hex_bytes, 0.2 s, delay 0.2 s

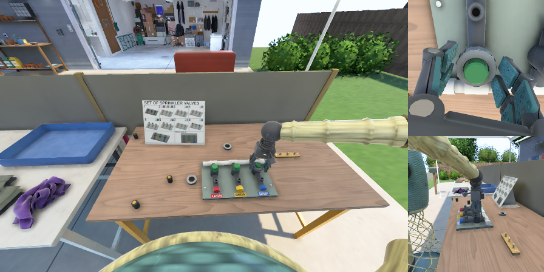R 287 588 442, 1 100 0, -97 1 25, 61. Base. Head 0 41. Camera 665, 0 65 76, 100 0 0

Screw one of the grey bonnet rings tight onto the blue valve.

7FD8037FB8008052F6748800800800800800
